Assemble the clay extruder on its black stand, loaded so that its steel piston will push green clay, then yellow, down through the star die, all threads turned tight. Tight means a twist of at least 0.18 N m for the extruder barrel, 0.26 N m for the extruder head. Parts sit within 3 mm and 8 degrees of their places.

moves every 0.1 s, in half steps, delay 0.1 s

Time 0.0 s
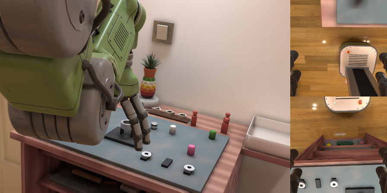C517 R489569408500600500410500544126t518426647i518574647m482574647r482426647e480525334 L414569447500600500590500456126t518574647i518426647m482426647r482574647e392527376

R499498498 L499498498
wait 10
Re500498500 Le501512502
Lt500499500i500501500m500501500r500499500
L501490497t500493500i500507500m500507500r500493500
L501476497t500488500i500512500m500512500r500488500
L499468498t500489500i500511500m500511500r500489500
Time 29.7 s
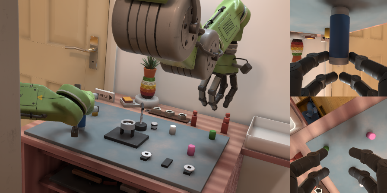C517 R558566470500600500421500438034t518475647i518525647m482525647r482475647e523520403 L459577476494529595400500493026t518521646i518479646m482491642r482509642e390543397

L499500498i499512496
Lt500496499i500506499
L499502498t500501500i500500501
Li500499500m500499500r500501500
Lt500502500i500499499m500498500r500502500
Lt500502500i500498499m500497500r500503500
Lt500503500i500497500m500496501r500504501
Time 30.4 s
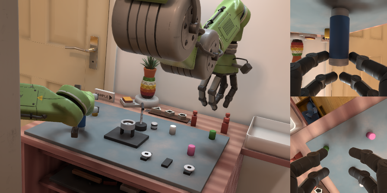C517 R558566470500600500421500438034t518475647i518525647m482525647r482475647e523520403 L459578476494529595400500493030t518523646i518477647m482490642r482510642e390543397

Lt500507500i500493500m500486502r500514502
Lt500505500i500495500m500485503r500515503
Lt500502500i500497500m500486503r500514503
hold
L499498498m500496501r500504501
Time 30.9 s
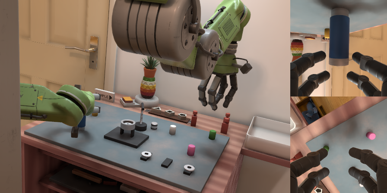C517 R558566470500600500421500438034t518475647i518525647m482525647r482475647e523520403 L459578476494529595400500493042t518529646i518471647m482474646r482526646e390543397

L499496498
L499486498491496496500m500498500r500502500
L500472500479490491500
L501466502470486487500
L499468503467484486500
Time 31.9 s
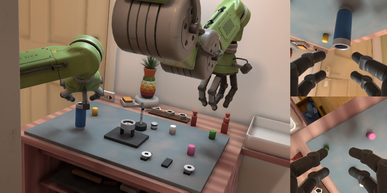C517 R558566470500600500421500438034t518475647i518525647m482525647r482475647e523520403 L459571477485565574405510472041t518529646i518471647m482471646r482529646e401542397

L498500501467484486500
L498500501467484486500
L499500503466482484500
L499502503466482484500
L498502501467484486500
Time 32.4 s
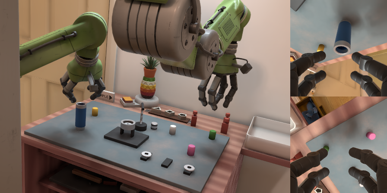C517 R558566470500600500421500438034t518475647i518525647m482525647r482475647e523520403 L459572477486586550412512454041t518529646i518471647m482471646r482529646e410541402

L496502500467484486500
L498502501467484486500
L498502501467484486500
L497502499467484486500
L497504499466484484500
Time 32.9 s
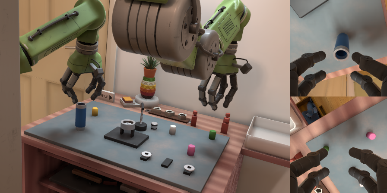C517 R558566470500600500421500438034t518475647i518525647m482525647r482475647e523520403 L459573477492598521421506439041t518529646i518471647m482471646r482529646e417536409

L497504499466484484500
L497502499475488488500
L499500498488494495500
hold
hold
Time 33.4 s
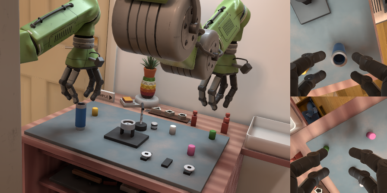C517 R558566470500600500421500438034t518475647i518525647m482525647r482475647e523520403 L459574477500600500428500431041t518528646i518471647m482471646r482529646e419532414

hold
L500506496t500495500i500505500m500504500r500496500
L500516496
L500526496t500495500i500505500m500504500r500496500
L500534496t500496500i500505500m500504500r500496500
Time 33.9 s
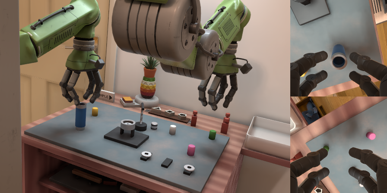C517 R558566470500600500421500438034t518475647i518525647m482525647r482475647e523520403 L459577476500600500428500431032t518524646i518475647m482474646r482526646e418533413

L499534498m500504500r500496500
L499528498m500504500r500496500
L499518498t500497499i500504499m500504499r500496499
L499510498t501500500i500501500m500501500r500499500
L499504498t500498500i500503500m500502500r500498500
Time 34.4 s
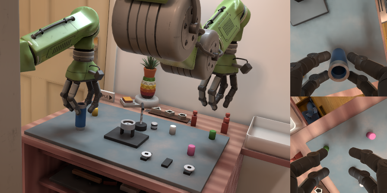C517 R558566470500600500421500438034t518475647i518525647m482525647r482475647e523520403 L459583476500600500428500431023t518520646i518480646m482479646r482521646e418536413

Lt500495499i500507498m500507499r500493499
Lt500501501i500499501m500500501r500500501
Lt500502501i500497501
Lt500499501i500500501m500500501r500500501
Lt500495500i500505500m500505500r500495500
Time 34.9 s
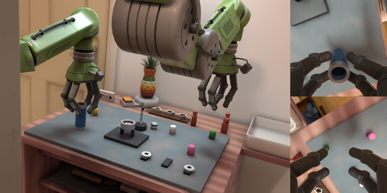C517 R558566470500600500421500438034t518475647i518525647m482525647r482475647e523520403 L459584476500600500428500431022t518519647i518481647m482480647r482520647e418536413

Lt500494500
Lt500494500i500505500m500505500r500495500
Lt500495500i500505500m500505500r500495500
Li500505500m500505500r500495500
Lt500497498i500504498m500505498r500496498
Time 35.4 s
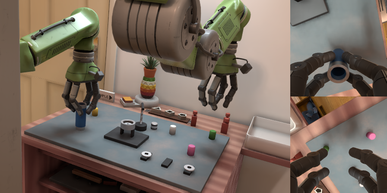C517 R558566470500600500421500438034t518475647i518525647m482525647r482475647e523520403 L459583476500600500428500431008t518512647i518487647m482486647r482513647e418536413

Lt500494497i500509496m500510496r500491496
Lt500490495i500514493m500514493r500486493
hold
hold
L499496498m500511495
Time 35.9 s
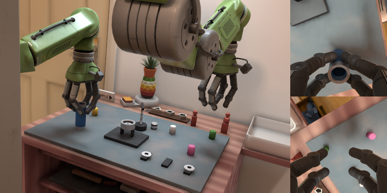C517 R558566470500600500421500438034t518475647i518525647m482525647r482475647e523520403 L459584476500600500428500431004t519510646i518490645m482490645r482511645e418536412

L499492498500498500500
L499484498500486500500
L503476496500472500500
L518464495500466500500
L535452490500464500500
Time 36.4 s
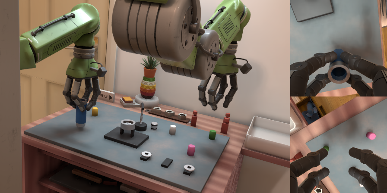C517 R558566470500600500421500438034t518475647i518525647m482525647r482475647e523520403 L461579476500600500440500420004t519510646i518490645m482490645r482511645e418533413

L555448484500464500500
L569450480500466500500e532472521
L578456480500466500500
L582462478500464500500
L582468478500464500500
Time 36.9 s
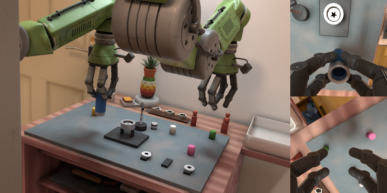C517 R558566470500600500421500438034t518475647i518525647m482525647r482475647e523520403 L479567471499600500468500405004t519510646i518490645m482490645r482511645e427525418

L579474477501464497500
L569486480501464497500
L553498485499466498500
L533508489499470498500
L515510494502478499500
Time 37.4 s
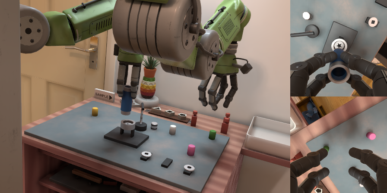C517 R558566470500600500421500438034t518475647i518525647m482525647r482475647e523520403 L495565467500600500498500400004t519510646i518490645m482490645r482511645e435519421

L504506498502488499500
hold
hold
hold
hold
L499510498
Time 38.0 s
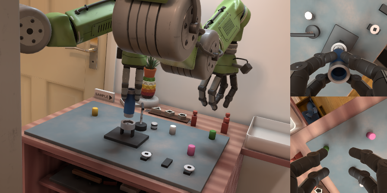C517 R558566470500600500421500438034t518475647i518525647m482525647r482475647e523520403 L496566467500600500504500400004t519510646i518490645m482490645r482511645e436520421

L500520496
L500520496
L499512498
L497508499
L497508499i501512495m501511496r501489496e502510504
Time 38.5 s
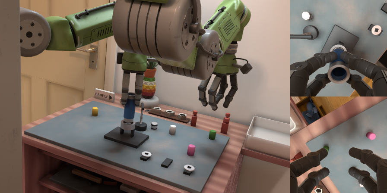C517 R558566470500600500421500438034t518475647i518525647m482525647r482475647e523520403 L496570467500600500504500400004t519510646i518490645m482490645r482511645e435522421

Re502500504 L497508499i501512495m501511496r501489496e501512502
L497506499t499492496i501512494m501511495r501489495
Li501512495m501511495r501488495
Li501512495m501511495r501488495
Li501511495m501511495r501489495
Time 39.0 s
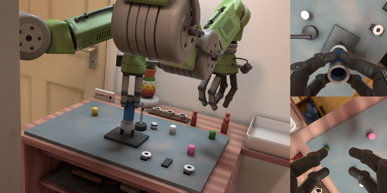C517 R558566470500600500421500438034t518475647i518525647m482525647r482475647e523521403 L496571467500600500504500400003t519510645i518490645m482489645r482511645e435523421

Li501511495m501511495r501489495
L496502497500506500500i501511495m501511495r501489495
L496504497500546500500i501511495m501511495r501489495
L497506499500588500500i501512495m501511495r501489495
L499506498498612501500t499493497i502512495m502511496r502489496
L498506496498618501500i502512495m502510496r502489496
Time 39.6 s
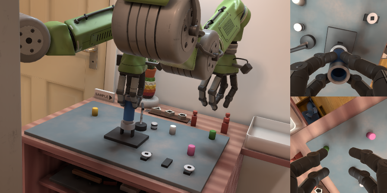C517 R558566470500600500421500438034t518475647i518525647m482525647r482475647e523521403 L496571467500600500454500411003t519509645i518490645m482490645r482511645e436525421

L497506499500618500500i502512495m502510496r502488496
L497506499500618500500i502512495m502511495r502488495
L496506497500618500500i502511495m502510496r502488495
L496506497498616501500i502511495m502510496r502488495
L497506499501616502500i502512495m502510496r502489495
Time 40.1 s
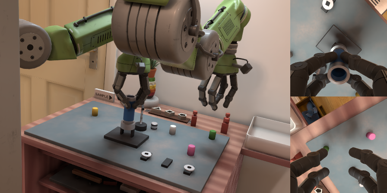C517 R558566470500600500421500438034t518475647i518525647m482525647r482475647e523521403 L496571467501600500400501495003t519510645i518490645m482490645r482511645e436528421

L497506499501618502500i502511495m502510496r502489495
L497506499500618500500i502511495m502510496r502489495
L497506499498618501500i502511495m502510496r502489495
L497506499500616500500i502511495m502510496r502489495
L499506498500616500500i502512496m502510496r502489496
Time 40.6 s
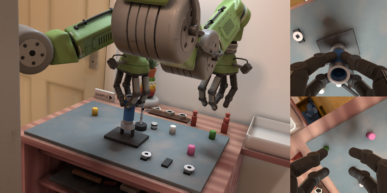C517 R558566470500600500421500438034t518475647i518525647m482525647r482475647e523521403 L496572467501600500445500584003t519509645i518490645m482490645r482511645e437532422

L497504499501618502500t498493497i502512495m502510496r502489496
L497504499501618502500i502512495m502510496r502489496e503502501
L499506498500616500500i502512495m502510496r502489495
L499506498500616500500i502512495m502511495r502489495e501502502
L499506498500618500500i502512495m502511495r502489495
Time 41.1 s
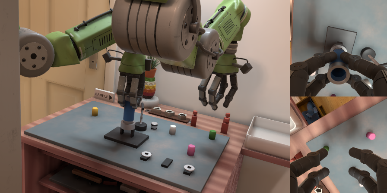C517 R558566470500600500421500438034t518475647i518525647m482525647r482475647e523520403 L496572467500600500545500589003t519509645i518490645m482489645r482510645e437533422

Re501502502 L498506496500618500500i502512495m502511496r502489496e500500500
L498504496500618500500i502512495m502511496r502490496
L499506498500618500500i502512495m502511496r502490496
L498506496500616500500i502512495m502511495r502489495
L496504497500610500500i502512495m502511495r502489496
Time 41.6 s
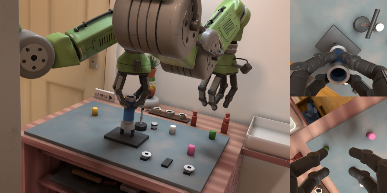C517 R558566470500600500421500438034t518475647i518525647m482525647r482475647e523520403 L496572467500600500600500506003t518509645i518490645m482489645r482510645e438534422

L497506499500570500500i502512495m502511495r502489496
L499506498500528500500i502512495m502511496r502489496
Li502512495m502511496r502489496
Li502512495m502511496r502490496
Lt499495498i502509496m502509497r502492497
L496504497498496501500t500498499i501503499m501503499r501497499
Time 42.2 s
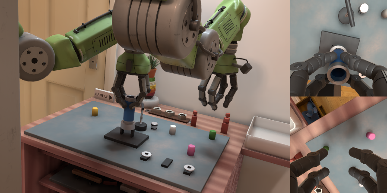C517 R558566470500600500421500438034t518475647i518525647m482525647r482475647e523520403 L496572467501600500597499475003t518509645i518490645m482489645r482510645e438535423

L496502497498492501500t500501500i500499500m500499500r500501500
L497500499500492500500t500501500i500499500m500499500r500501500
L496498497500486500500t500502500i500498500m500498500r500502500
L496498497500456500500t500502500i500498500m500498500r500502500
L499498498500422500500t499507500i500494500m500494500r500506500
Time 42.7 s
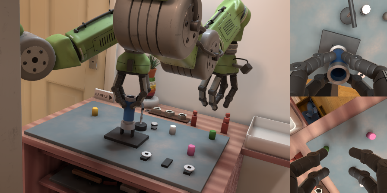C517 R558566470500600500421500438034t518475647i518525647m482525647r482475647e523520403 L496571467500600500599500485008t519512645i518487645m482487645r482512645e437534422

L499498498500398500500t499508501i500492501m500492501r500508501
L498498496500388500500t500508501i500491501m500492501r500509501
L496500497500386500500t500504501i500496501m500497501r500504501
L497498499500386500500
L497498499500384500500
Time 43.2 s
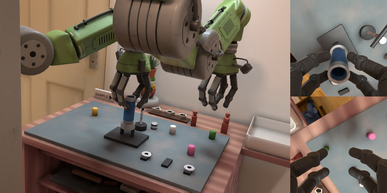C517 R558566470500600500421500438034t518475647i518525647m482525647r482475647e523520403 L496572467500600500570500571026t518521646i518479646m482479646r482521646e436530422

L497500499500384500500t500499500
L499500498500384500500
L499498498500384500500
L499498498500384500500
L497498499500386500500
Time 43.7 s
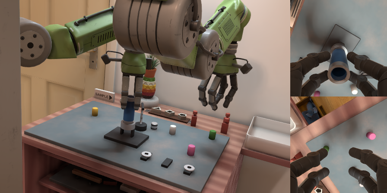C517 R558566470500600500421500438034t518475647i518525647m482525647r482475647e523520403 L496571467500600500474500597025t518520646i518479647m482479646r482521646e436525421

L497500499500384500500
L497498499500384500500
L498500496500384500500
L499498498500384500500e500490500
L499500498500384500500
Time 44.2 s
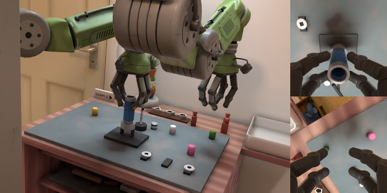C517 R558566470500600500421500438034t518475647i518525647m482525647r482475647e523520403 L496572467500600500403500526025t518520646i518479647m482479646r482521646e435521420

L497498499500386500500
L497498499500386500500
L497498499502384499500
L497500499502384499500
L499498498500384500500
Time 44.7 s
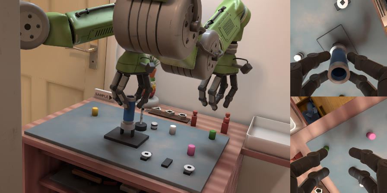C517 R558566470500600500421500438034t518475647i518525647m482525647r482475647e523520403 L496572467500600500429500430025t518520646i518479647m482479646r482521646e434516420

L498498496500384500500
L499498498500392500500
L497500499500432500500
L497498499502474499500
hold
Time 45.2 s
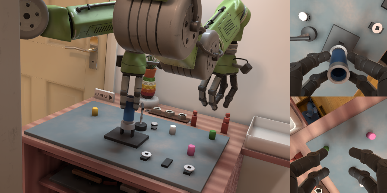C517 R558566470500600500421500438034t518475647i518525647m482525647r482475647e523520403 L496572467500600500503500400025t518520646i518479647m482479646r482521646e434512420

L499498498500500500500
hold
hold
L497500499500504500500t500497500i500503500m500502500r500498500
L497500499500508500500t500495500i500505500m500505500r500495500
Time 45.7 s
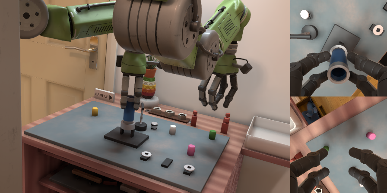C517 R558566470500600500421500438034t518475647i518525647m482525647r482475647e523520403 L496571467500600500504500400025t518520646i518479647m482479646r482521646e434512420

L499498498500510500500e500508500
L499498498501510497500t500495500i500505500m500505500r500495500e500508500
L498498496499512498500t500495500i500505500m500505500r500495500
L496498497500520500500t500495500i500505500m500505500r500495500
L497498499500554500500t500496500i500505500m500505500r500495500
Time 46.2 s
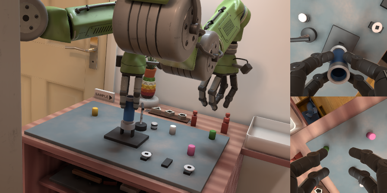C517 R558566470500600500421500438034t518475647i518525647m482525647r482475647e523521403 L496571467500600500494500400011t518513647i518486647m482486647r482514647e434513420

L497500499500592500500t500498499i500504499m500504499r500497499
L497502499500612500500t500495497i500509496m500508496r500492496
Re501498502 L499502498500616500500t500491495i500514493m500513493r500487493e504526503
L499502498500616500500i500514493r500487494
L499502498500616500500
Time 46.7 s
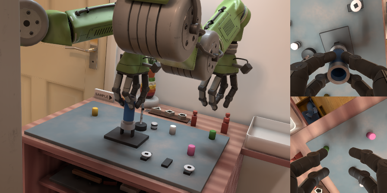C517 R558566470500600500421500438034t518475647i518525647m482525647r482475647e523521403 L496572467500600500420500439005t519510645i518489646m482489645r482511645e435518420

L499502498500616500500i500512495m500511496
L496504497500616500500m500510496
L496504497500616500500
L497504499500616500500
L497502499500616500500
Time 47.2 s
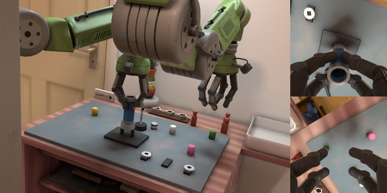C517 R558566470500600500421500438034t518475647i518525647m482525647r482475647e523521403 L496572467500600500408500538004t519509645i518489645m482490645r482511645e435522420

L497502499500616500500
L497504499500616500500
L499502498500616500500
L499502498500616500500
L497502499500616500500
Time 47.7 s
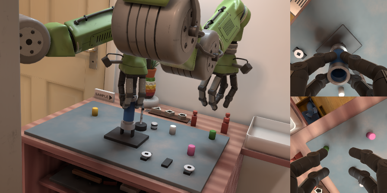C517 R558566470500600500421500438034t518475647i518525647m482525647r482475647e523521403 L496572467500600500487500599004t519509645i518489645m482490645r482511645e436526421

L497502499500616500500
L499502498501614502500
L499502498500614500500
L497502499500616500500
L497502499500616500500
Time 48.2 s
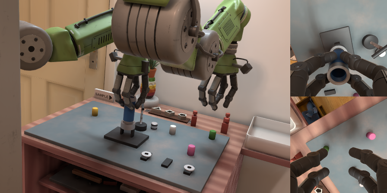C517 R558566470500600500421500438034t518475647i518525647m482525647r482475647e523521403 L496572467500600500579500562004t519509645i518489645m482490645r482511645e436530422

L499502498500616500500
L499502498500616500500
L497502499500608500500
L497502499500570500500
hold
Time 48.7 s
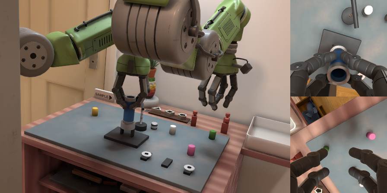C517 R558566470500600500421500438034t518475647i518525647m482525647r482475647e523521403 L496572467500600500595500468004t519509645i518489645m482490645r482511645e437533422

hold
Lt498494498i501512495m501511496r501488496
Lt499495498i501509496m501508497r501491497
L499500498500496500500t500498499i500503499m500503499r500497499
L499500498500492500500t501500500i500499500m500499500r500501500
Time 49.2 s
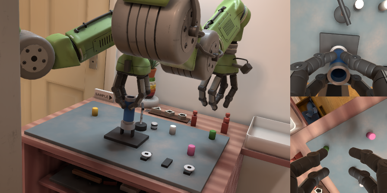C517 R558566470500600500421500438034t518475647i518525647m482525647r482475647e523521403 L496572467500600500593500463004t519510645i518489645m482489645r482511646e437534422

L497498499500488500500t500501500i500499500m500499500
L497496499500488500500t500502500i500498500m500499500r500502500
L497496499500486500500t500502500i500498500m500498500r500502500
L499498498500478500500t500506500i500494500m500494500r500506500
L499498498500444500500t499508500i500492500m500492500r500508500
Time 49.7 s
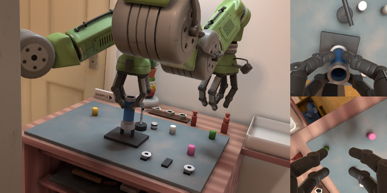C517 R558566470500600500421500438034t518475647i518525647m482525647r482475647e523521403 L496572467500600500596500473010t520513646i518486646m482486646r482514646e437533422

L496498497500408500500t499507501r500508501
L496498497500390500500i500497501r500504501
L499498498502386499500m500499501
L499498498502384499500
L497500499500384500500r500499500
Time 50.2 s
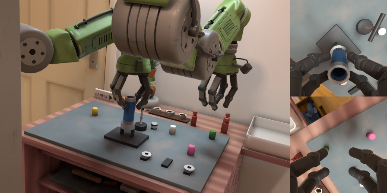C517 R558566470500600500421500438034t518475647i518525647m482525647r482475647e523521403 L496572467500600500584500555025t519520647i518479647m482479646r482521647e436529421

L497500499500384500500
L497500499500384500500
L499498498500384500500
L499498498500384500500
L498498496500386500500
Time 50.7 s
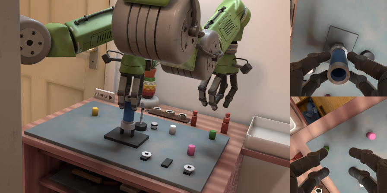C517 R558566470500600500421500438034t518475647i518525647m482525647r482475647e523521403 L496572467500600500494500600025t519521647i518480647m482479647r482520647e435524421

L496498497500384500500
L497498499500384500500
L497500499500384500500
L497500499500386500500
L499498498500386500500
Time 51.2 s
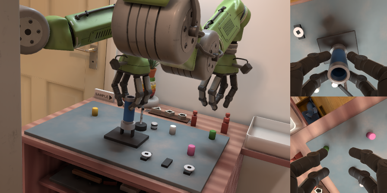C517 R558566470500600500421500438034t518475647i518525647m482525647r482475647e523521403 L496572467500600500411500545025t519521647i518480647m482479647r482520647e435519420

L499498498502384499500
L499498498502384499500
L497500499500384500500
L497498499500384500500
L497498499500386500500
